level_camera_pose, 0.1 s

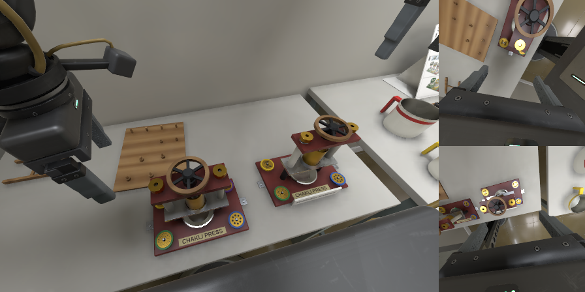R 339 128 327, 0 100 0, 97 0 24, 110. L -178 226 145, 0 100 0, 41 0 -91, 96. Base. Camera 537, 0 78 63, 100 0 0
R585532332500600500597500524110 L456556286500600500541500409096 B500500500

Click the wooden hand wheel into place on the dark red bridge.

done
